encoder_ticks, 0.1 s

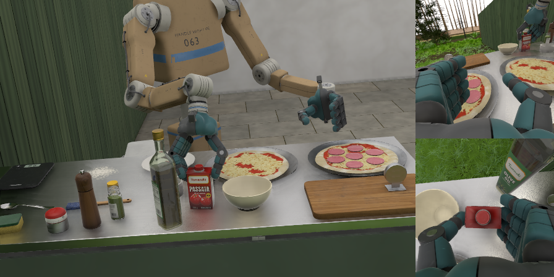R joints 30 33 78 9 -89 140, 640 -528 115, 32 -39 -86, -78 -62 0, 67, tips 0 -51 180, 43 42 184, 14 42 184, -14 42 184, -43 42 184. L joints 24 10 62 99 -57 -10, 667 56 120, 51 -86 -7, -86 -50 -13, 77, tips 0 54 180, 43 -49 184, 14 -49 184, -14 -49 184, -43 -49 184. Torso joints 669. Camera 1755 -1454 741, -71 62 -34, 68 73 -10
2394,2427,2933,2149,1033,3641,67,0,-51,180,43,42,184,14,42,184,-14,42,184,-43,42,184,2327,2164,2752,3173,1398,1932,77,0,54,180,43,-49,184,14,-49,184,-14,-49,184,-43,-49,184,669

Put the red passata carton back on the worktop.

2397,2426,2930,2146,1030,3638,52,0,-43,179,43,39,183,14,38,183,-14,38,183,-43,39,183,2326,2164,2752,3173,1398,1932,77,0,54,180,43,-50,184,14,-50,184,-14,-49,184,-43,-49,184,669
